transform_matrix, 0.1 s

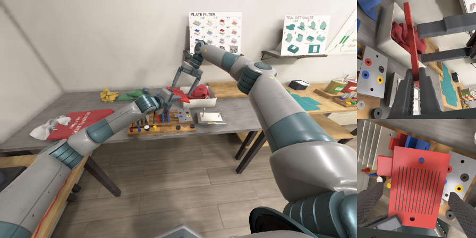R 794 -264 238, 2 45 -89, 0 -89 -45, 120. L 726 -220 229, 57 -74 -35, -4 -45 89, 10. Base. Head -18 41. Camera 137 -28 608, 72 -24 -66, -31 -95 0
right matrix: 1.000 -0.004 0.023 0.794 -0.014 -0.893 0.449 -0.264 0.019 -0.449 -0.893 0.238; gripper: 0.120
left matrix: 0.822 -0.036 0.569 0.726 0.495 -0.451 -0.743 -0.220 0.283 0.892 -0.353 0.229; gripper: 0.010
base: 0.000 0.000 0.000
head: -0.319 0.712

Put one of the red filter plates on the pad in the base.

right matrix: 1.000 -0.008 0.014 0.796 -0.013 -0.892 0.452 -0.257 0.009 -0.453 -0.892 0.223; gripper: 0.110
left matrix: 0.821 -0.039 0.570 0.726 0.495 -0.449 -0.744 -0.220 0.285 0.893 -0.349 0.230; gripper: 0.000
